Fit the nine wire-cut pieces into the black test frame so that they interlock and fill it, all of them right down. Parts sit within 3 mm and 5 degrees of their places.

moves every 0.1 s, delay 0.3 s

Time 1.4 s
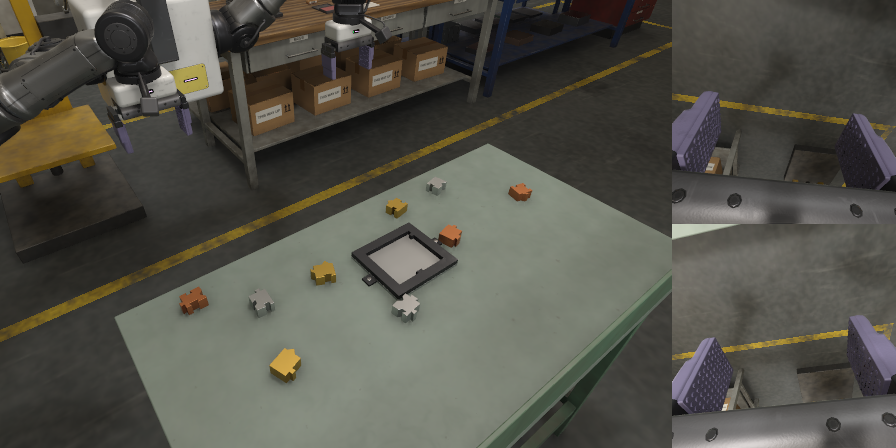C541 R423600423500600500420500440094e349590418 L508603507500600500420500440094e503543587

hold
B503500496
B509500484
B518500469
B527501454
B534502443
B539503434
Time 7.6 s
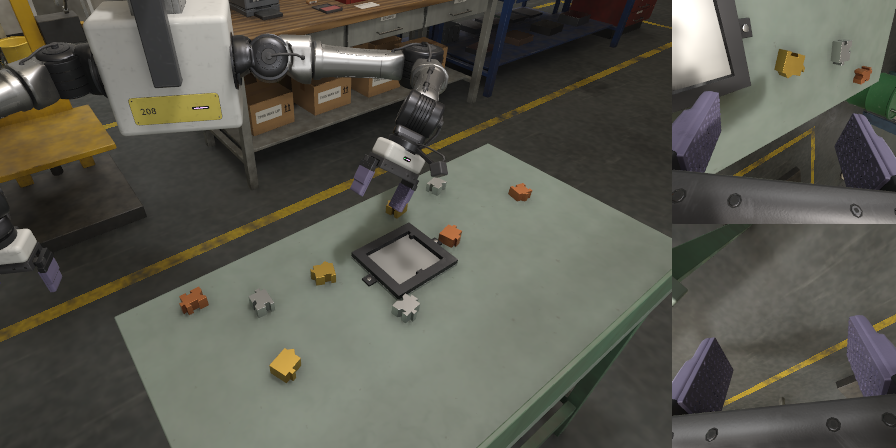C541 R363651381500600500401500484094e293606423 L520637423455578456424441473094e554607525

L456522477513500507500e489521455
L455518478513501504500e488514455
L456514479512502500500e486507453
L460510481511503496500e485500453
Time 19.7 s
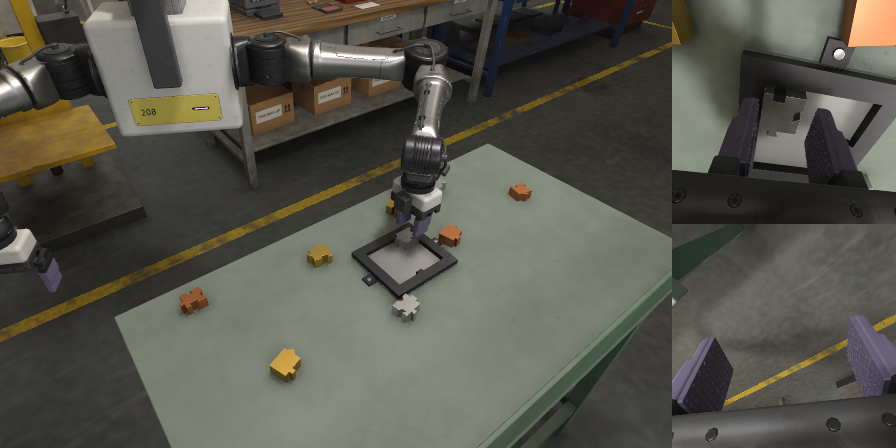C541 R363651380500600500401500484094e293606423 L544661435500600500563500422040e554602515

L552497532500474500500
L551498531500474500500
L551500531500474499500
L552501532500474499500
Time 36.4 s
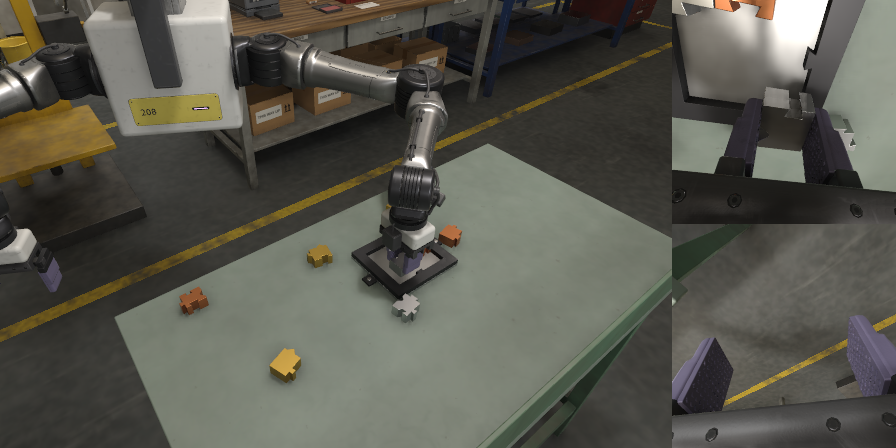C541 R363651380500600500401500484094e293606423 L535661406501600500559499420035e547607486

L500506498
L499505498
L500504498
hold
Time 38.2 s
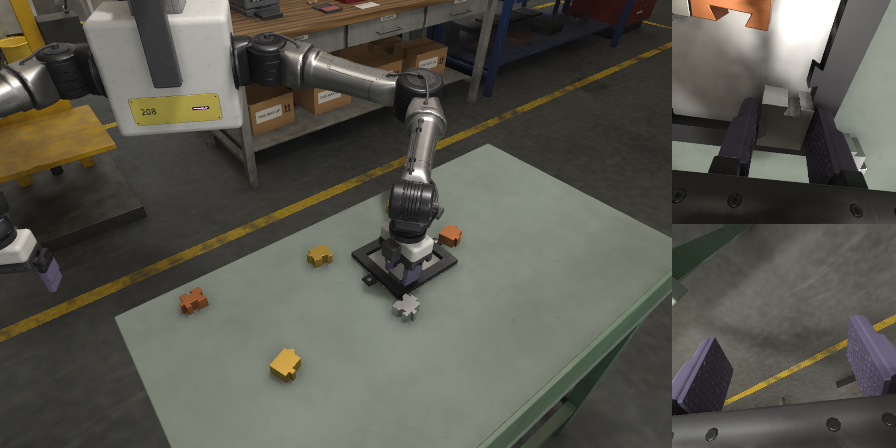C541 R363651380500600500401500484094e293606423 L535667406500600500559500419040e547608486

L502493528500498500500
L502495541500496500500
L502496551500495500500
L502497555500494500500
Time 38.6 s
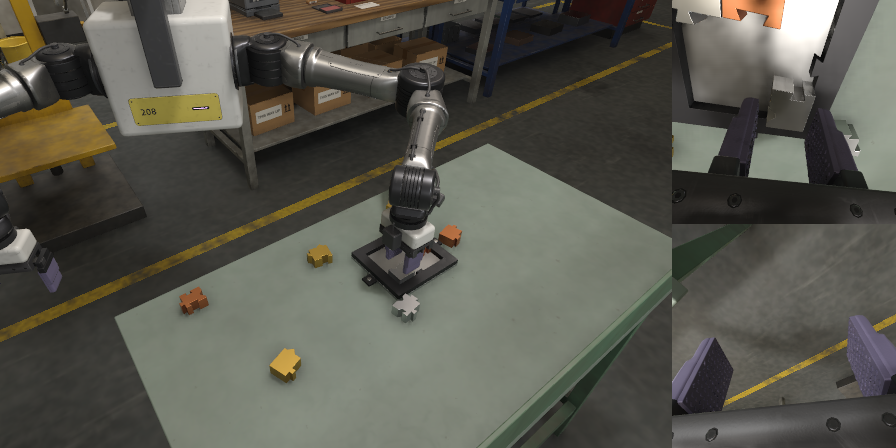C541 R363651380500600500401500484094e293606423 L535661409500600500560500420040e548606489

L502499556500494501500
L502502555501494501500
L502504555501495500500
L502506551500495500500
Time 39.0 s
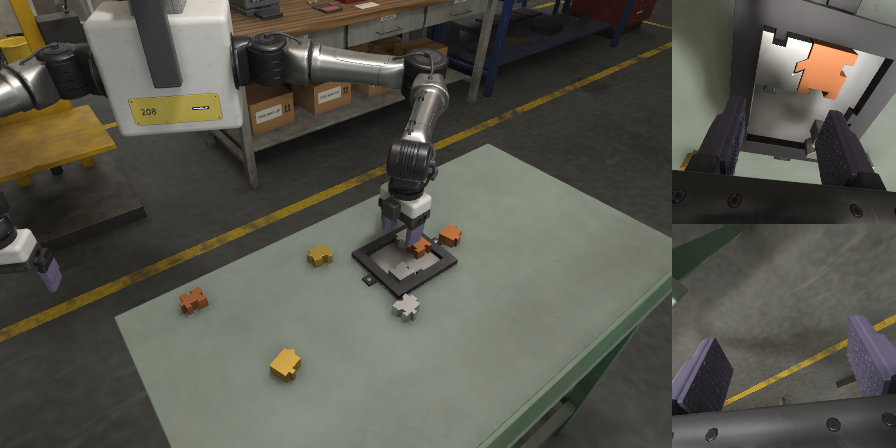C541 R363651381500600500401500484094e293606423 L536659429501600499566499424058e553605509

L502507545500495501500
L502506534501496501500e496496533
L501504523501498500500e497499523
L500502511e499500512
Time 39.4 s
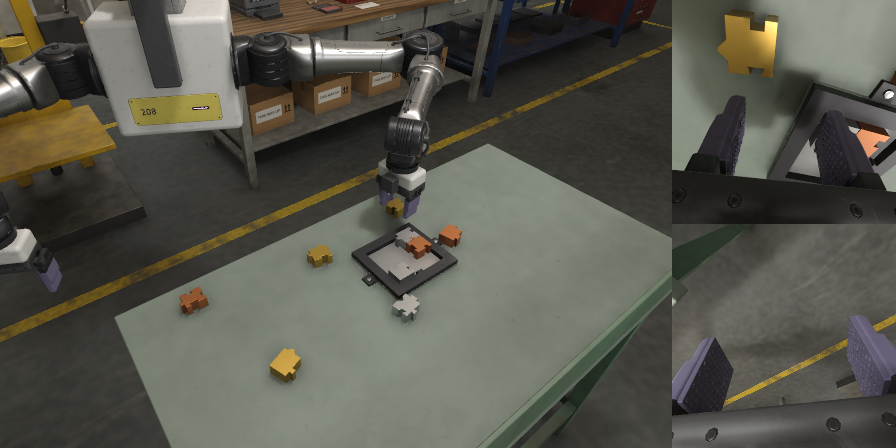C541 R363651381500600500401500484094e293606423 L537660452501600499571499430058e553602532

Le499500504
hold
hold
L501508500
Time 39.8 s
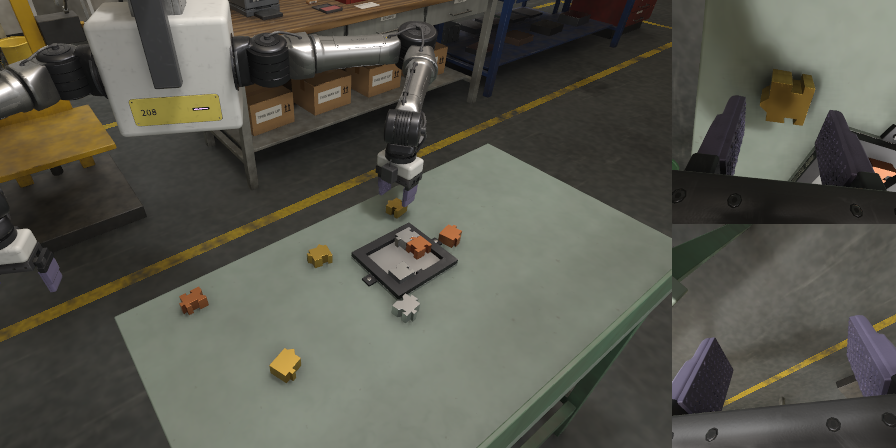C541 R363651381500600500401500484094e293606423 L537662463500600500574500433058e551600542

L502515500500500500492
L501517500
L500514499
L500508500
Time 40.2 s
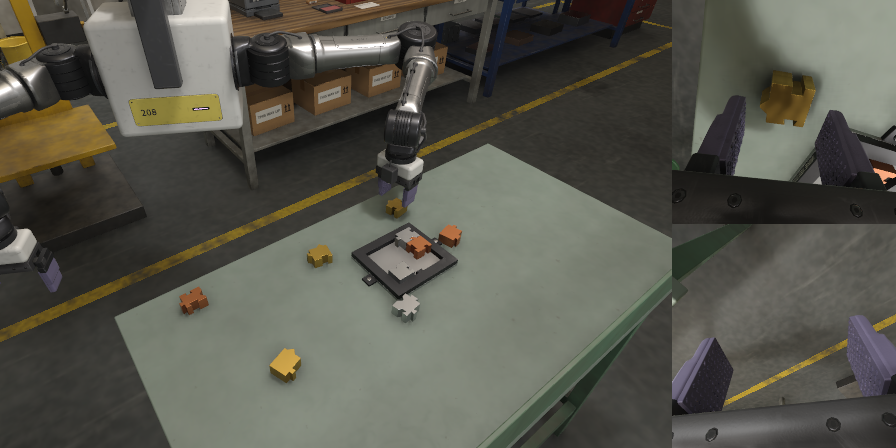C541 R363651381500600500401500484094e293607423 L537663463500600500574500433058e551601542

L500503500
hold
L500500500500500500460
L500500500500500500460
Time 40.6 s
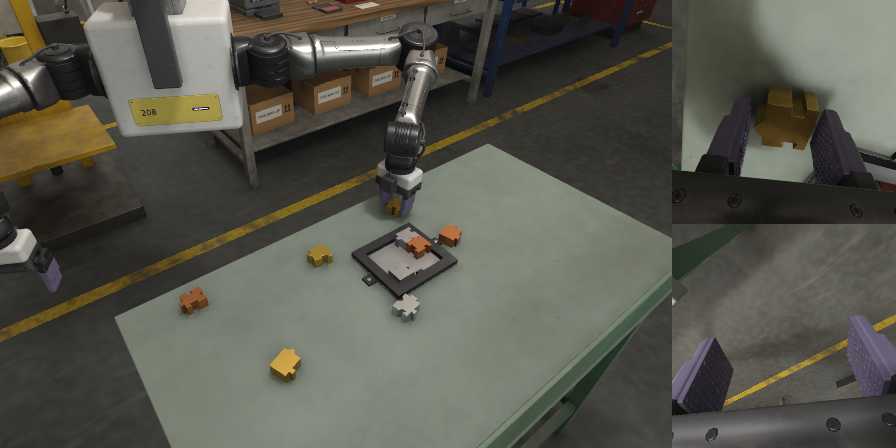C541 R363651380500600500401500484094e293607423 L538669463500600500574500433050e552601540

L500500500500500500460
L500500500500500500490
L500499500500500500490
L500493500500500500490
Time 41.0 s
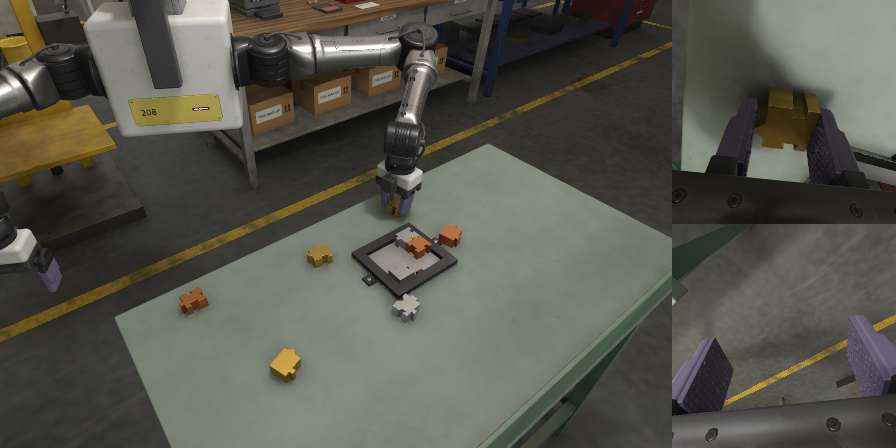C541 R363651381500600500401500484094e293607423 L538669463500600500574500433042e552601540

L500485500
L500478499
L501475500
L501482500
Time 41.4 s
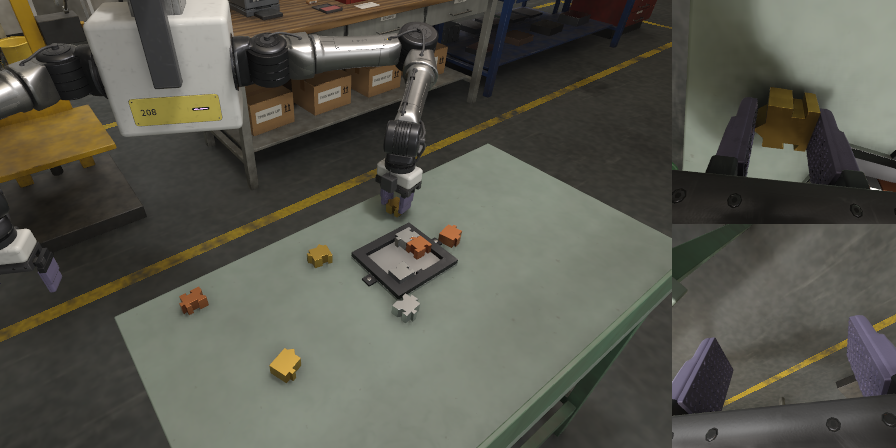C541 R363651381500600500401500484094e293607423 L537668463500600500574500433042e552601541

hold
hold
hold
L500498496500509500500
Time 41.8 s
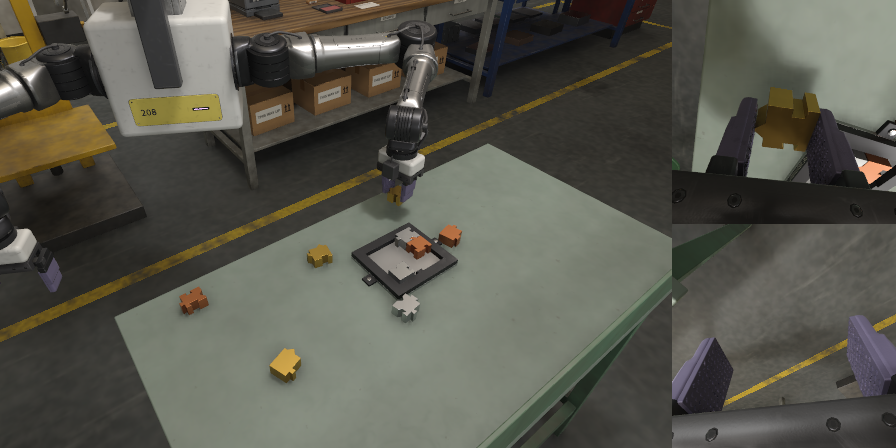C541 R363651381500600500401500484094e293607423 L538660463500600500574500433042e551600543

L499497492500520500500
L498496487500530500500
L498495485500538500500
L499495484500541500500
L499496484500541500500
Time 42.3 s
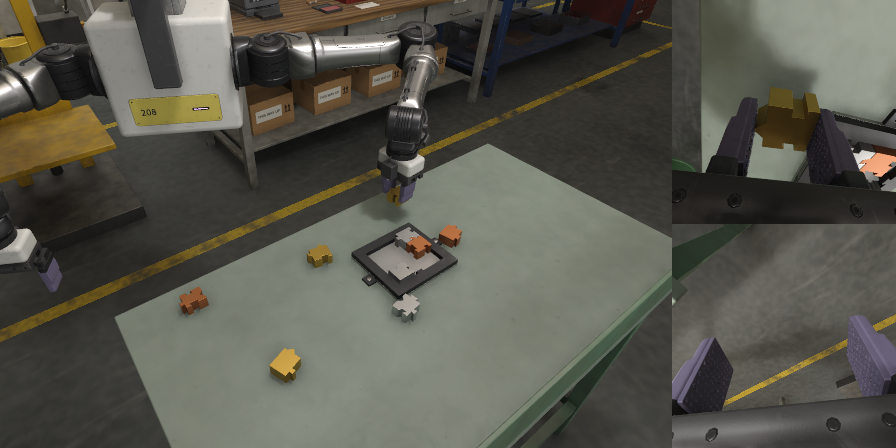C541 R363651381500600500401500484094e293607423 L537659461500600500564500423042e552600541

L498497484500541500500
L498497484500542500500
L498497484500542500500
L499497484500541500500
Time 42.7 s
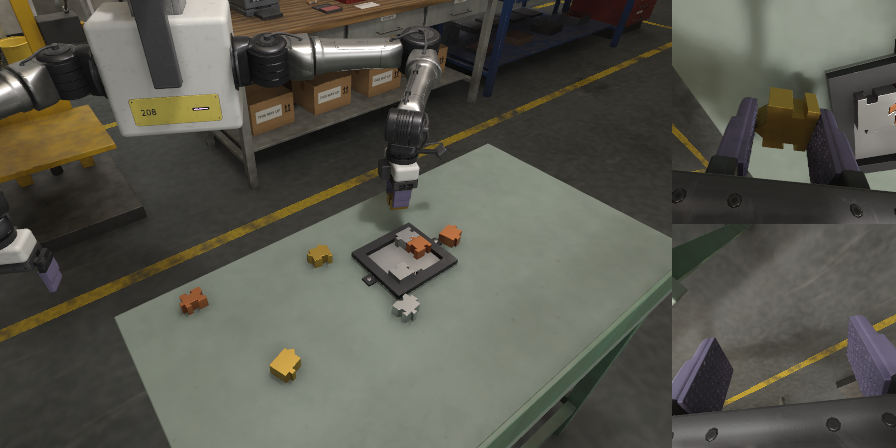C541 R363651381500600500401500484094e293607423 L537658455500600500510500401042e553601534

L499498484500542500500
L498499484500542500500
L498499484500542500500e501500484
L499499484500541500500e501499484
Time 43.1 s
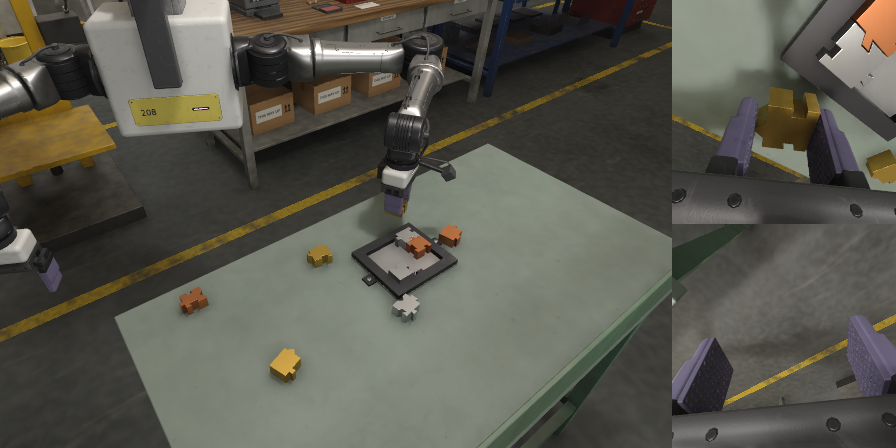C541 R363651381500600500401500484094e293607423 L536657448500600500450500413042e554603527

L498500484499542500500e501500484
L498501484499542500500e500501484
L498501484500542500500
L498501484500541500500
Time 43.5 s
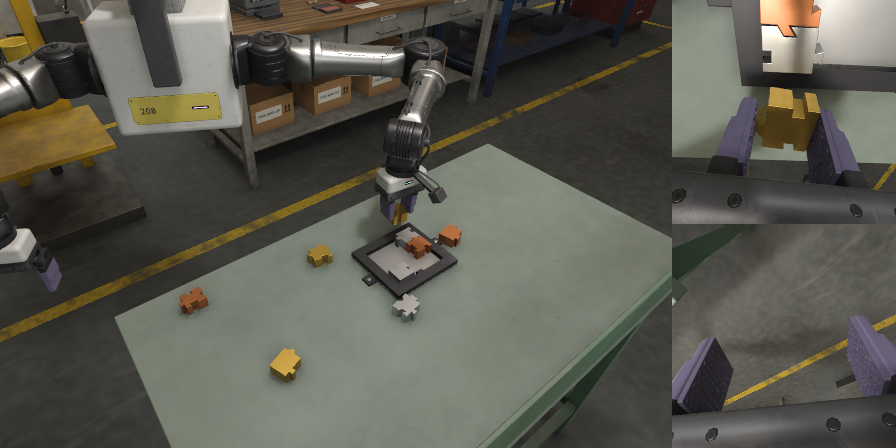C541 R363651380500600500401500484094e293606423 L535657441500600500409500459042e554603520

L498502484500541500500
L499502484500541499500
L499503486500538499500
L499502487500534500500
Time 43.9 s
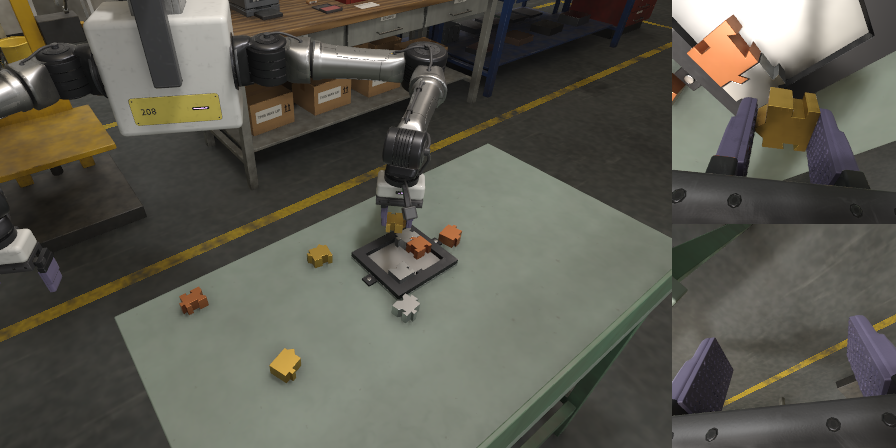C541 R363651381500600500401500484094e293606423 L534658434500600500402500520042e554604513

L499502490500526500500
L499501494500517500500
L499500497500509500500
hold
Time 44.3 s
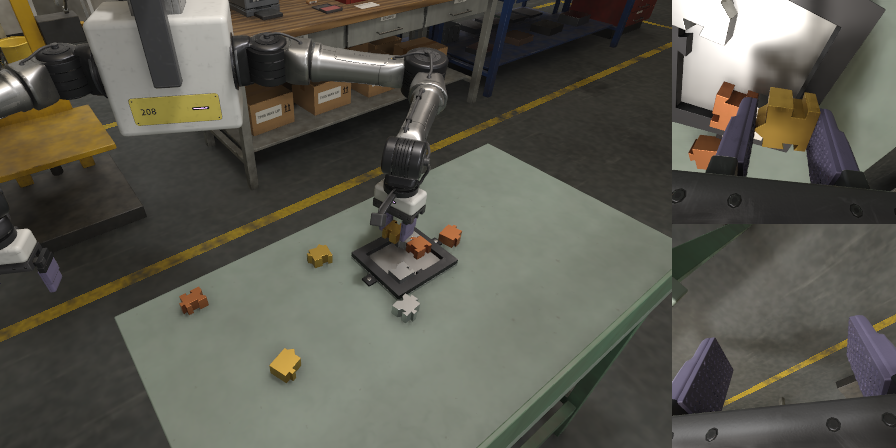C541 R363651381500600500401500484094e293606423 L534659428500600500428500570042e553605507

hold
L501499500
hold
hold
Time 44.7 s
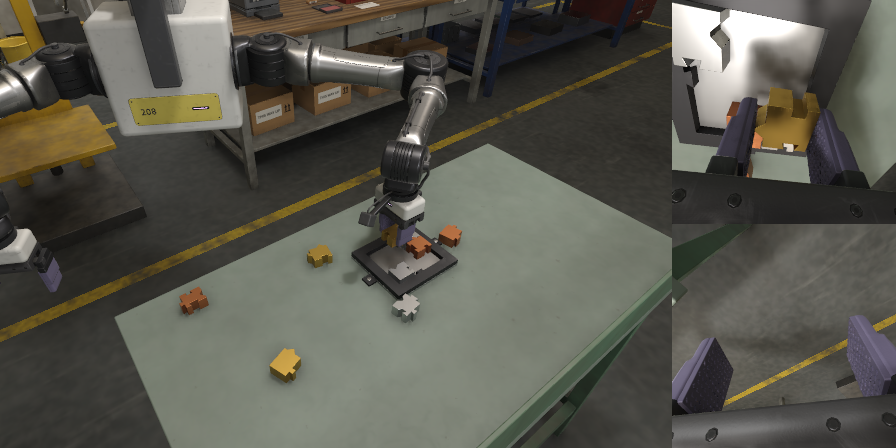C541 R363651381500600500401500484094e293606423 L533660426500600500441500581042e552606505

hold
L501499500
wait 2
L500499500
hold
L500501500
L500504500
L500505500
L500505500
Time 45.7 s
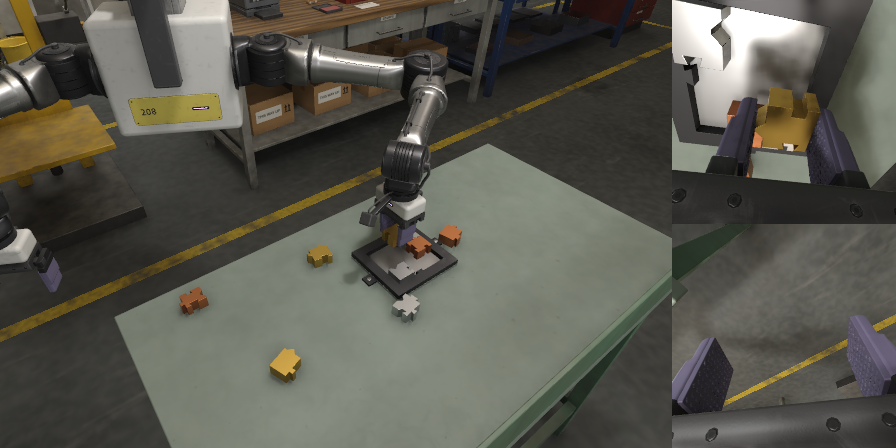C541 R363651381500600500401500484094e293606423 L534660426500600500441500580042e552606505

L500503500e500498499
Le500497499
hold
hold
